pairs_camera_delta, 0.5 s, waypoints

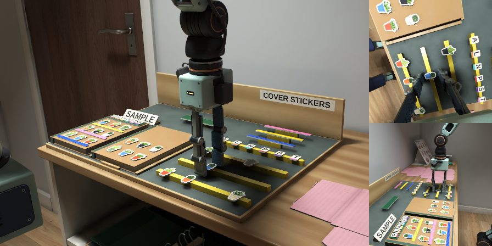R 50 75 869, 5 94 33, 66 -28 70, 44. Camera 400, -6 -94 -33

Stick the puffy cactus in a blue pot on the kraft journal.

position x=+0 y=+0 z=+0 rotation rx=+0.1 ry=+0.0 rz=+0.0 grip=-17
